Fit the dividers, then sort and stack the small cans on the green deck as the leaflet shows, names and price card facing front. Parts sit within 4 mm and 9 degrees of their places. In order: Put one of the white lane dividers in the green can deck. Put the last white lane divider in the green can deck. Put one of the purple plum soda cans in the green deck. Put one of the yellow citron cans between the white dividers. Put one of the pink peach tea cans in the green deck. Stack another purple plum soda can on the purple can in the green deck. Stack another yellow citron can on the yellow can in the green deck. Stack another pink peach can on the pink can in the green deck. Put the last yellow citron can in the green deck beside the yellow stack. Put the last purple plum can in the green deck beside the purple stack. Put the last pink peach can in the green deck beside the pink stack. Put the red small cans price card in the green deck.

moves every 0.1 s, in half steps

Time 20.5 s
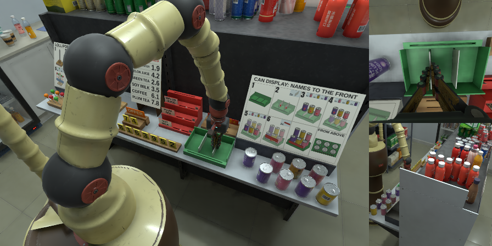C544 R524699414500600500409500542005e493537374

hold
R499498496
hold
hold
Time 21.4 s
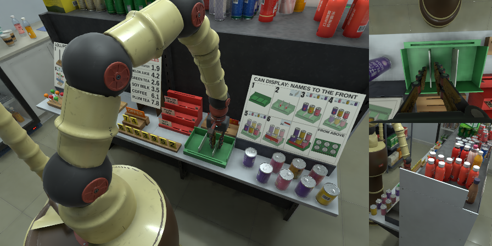C544 R525697414500600501409500542021e492535373

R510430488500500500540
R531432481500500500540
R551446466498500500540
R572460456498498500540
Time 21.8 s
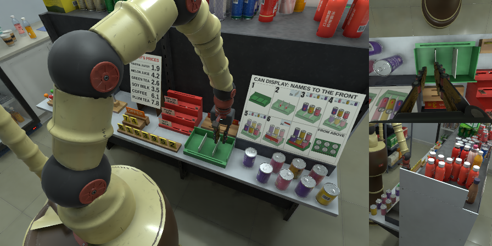C544 R530684410501600501409500542023e492526366

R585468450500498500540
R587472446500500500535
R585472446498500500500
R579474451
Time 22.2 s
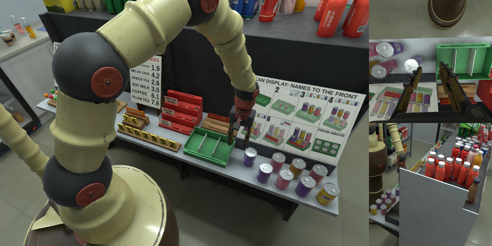C544 R546679402500600501409500542050e499525358

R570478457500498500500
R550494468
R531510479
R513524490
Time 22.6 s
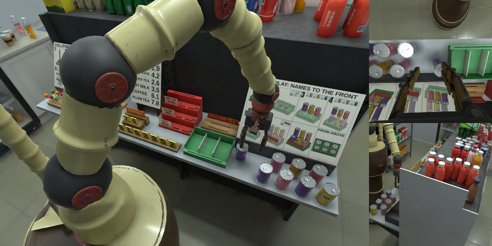C544 R560677393499600501409499541064e505526354

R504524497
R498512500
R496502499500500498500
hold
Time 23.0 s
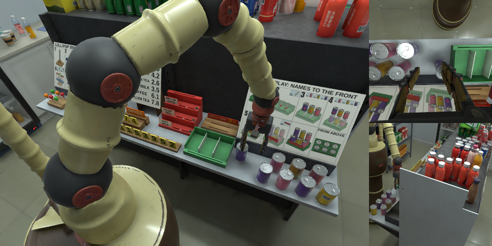C544 R560681393500600501409500541064e507529354

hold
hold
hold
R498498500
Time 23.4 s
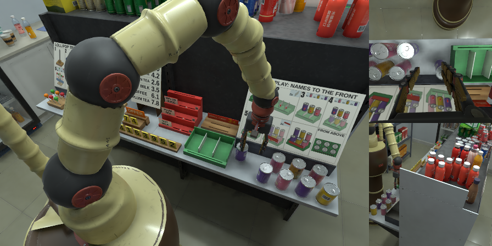C544 R560681393500600500409500541064e507529355

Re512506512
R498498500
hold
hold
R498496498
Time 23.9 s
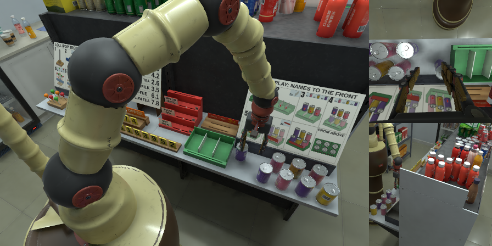C544 R560681394500600500409500541064e507529355

R494496501500508500500
R489496506500522500500
R482496513500540500500
R477496520500558500500
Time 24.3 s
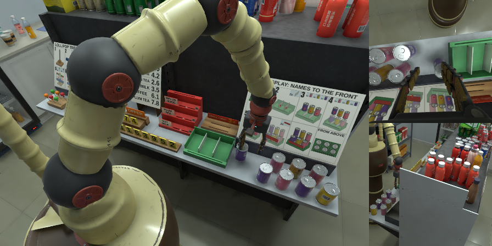C544 R558681395500600500416500554064e506528356

R471498525500570500500
R470498527500574500500
R470496525500576500500
R470496525502576500500
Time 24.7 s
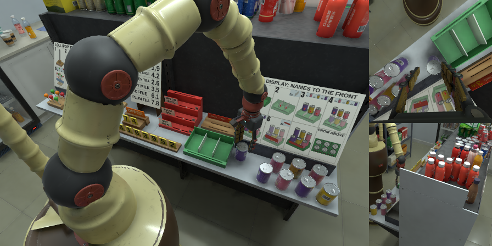C544 R553681401500600500454500589064e503528359

R469496523502576500500
R469498523502576502500
R471496525500574502500
R471498525500574502500
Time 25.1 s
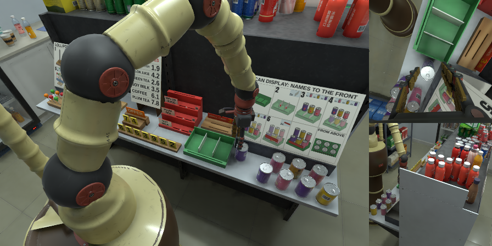C544 R546681406500600500507500600064e500528363

R473496522502564500500
R480496515502548500500
R487496508500530500500
hold
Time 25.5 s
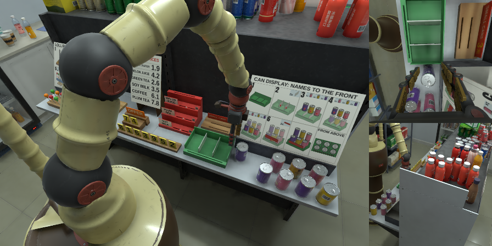C544 R542681410500600500543500590064e497527365

hold
R501496496
hold
hold
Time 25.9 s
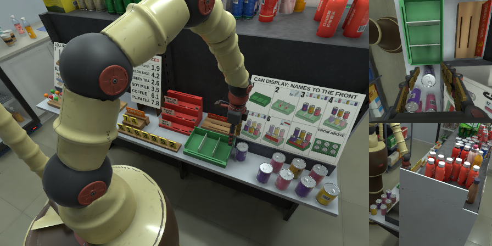C544 R542681410500600500544500590064e497527365

hold
hold
hold
R501496496
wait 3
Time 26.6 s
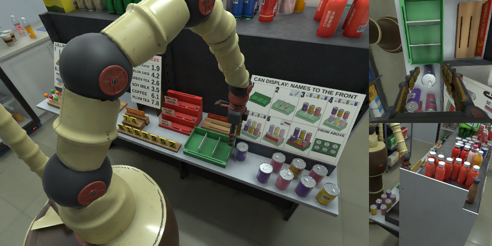C544 R542681410500600500543500590064e497527365

R510496488
R523496480
R536496470
R543498465
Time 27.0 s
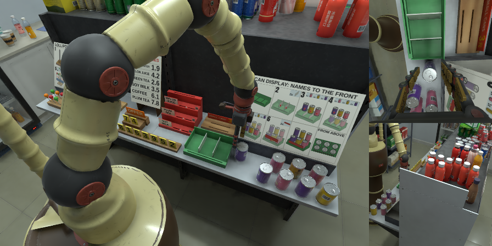C544 R548681406500600500543500590064e499528363

R539498467
R527498478
R512496488
hold
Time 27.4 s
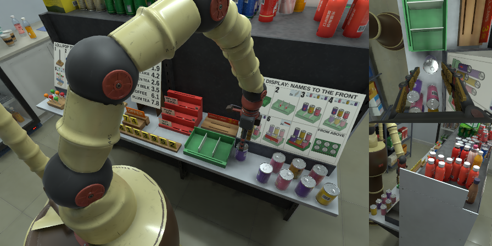C544 R553681402500600500543500590064e503528360

hold
hold
hold
hold
R498508500
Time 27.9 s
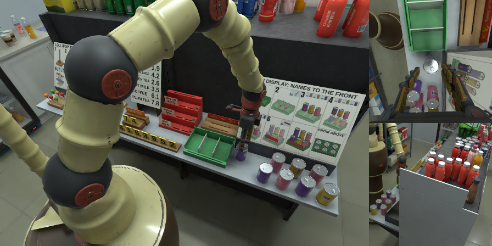C544 R553681402500600500543500590064e503528360

R498518500
R496530501
R498532502
R498530498
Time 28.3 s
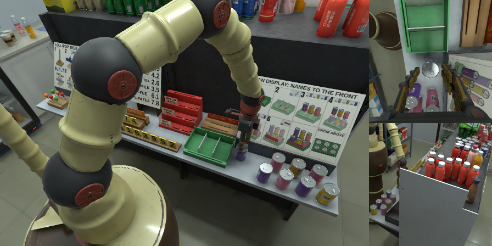C544 R552688403500600500543500590064e505533362

R500520498502500500481
hold
R500500498
hold
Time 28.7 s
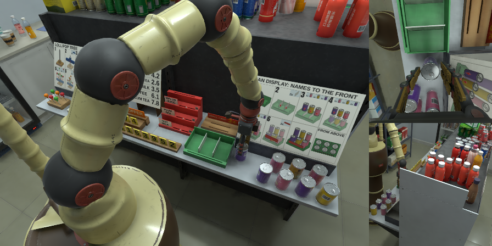C544 R553690403500600500543500590057e506535363

hold
hold
hold
hold
R498494498
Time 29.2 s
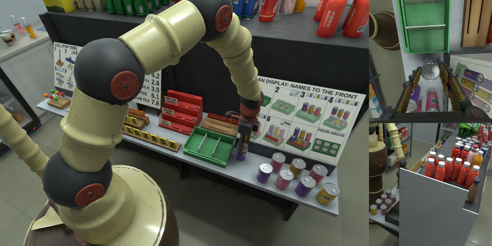C544 R553690403500600500543500590050e506535363

R498482498
R498466498
R496438499
R490420502500496500500
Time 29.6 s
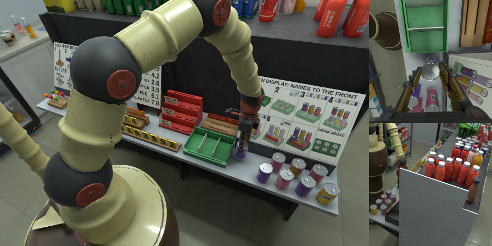C544 R552684403500600500543500590050e503530361

R479418509500486500500
R462432518498476500500
R442456531498462500500
R428474542500452500500
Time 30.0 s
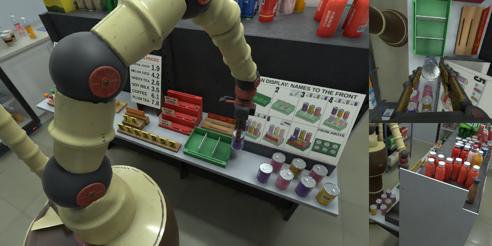C544 R545670407501600500528500596050e495521360

R414490546500444502500
R410494548500440502500
R408496547500438500500
R408496549500438500500
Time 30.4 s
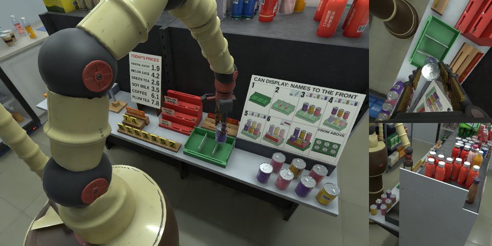C544 R527670417501600500486500599050e485518365

R408496547500440502500
R412496546500442502500
R425504540500448502500
R440516534500458502500
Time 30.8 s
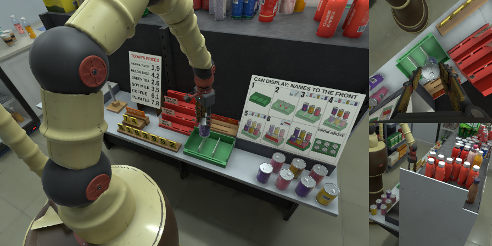C544 R510670426501600500450501587050e476518371

R461536524502472502500
R478548516502482500500
R491546506
R498532502
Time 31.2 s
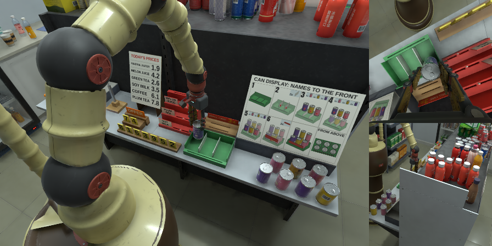C544 R503680431500600499435501576050e475524377

R502514500
hold
hold
hold
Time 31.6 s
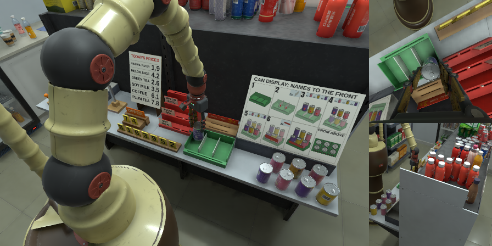C544 R503682432501600500435500576050e475526378

hold
R500500498
R499504496500502502500
R499506496
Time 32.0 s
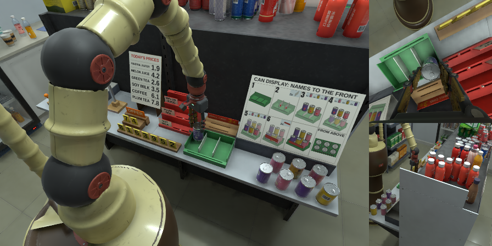C544 R503683432500600500435500576050e476526378

R501504496
R499504496
R499506496500500500515
R500502498500500500513
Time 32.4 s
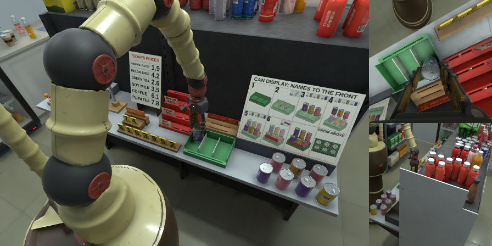C544 R503685431500600500436500576050e476528379

R500498498
hold
hold
hold
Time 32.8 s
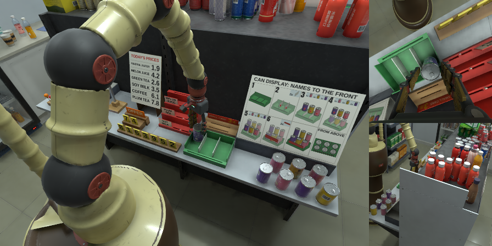C544 R503685432500600500436500576064e476528379

hold
hold
R499480496
R501462496
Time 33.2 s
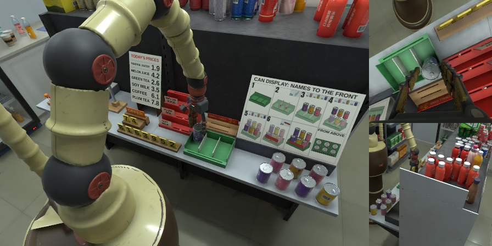C544 R503683432500600500436500576064e476527379

R505448495502496500500
R514450488500492500500
R535464478500480500500
R558484469500468500500
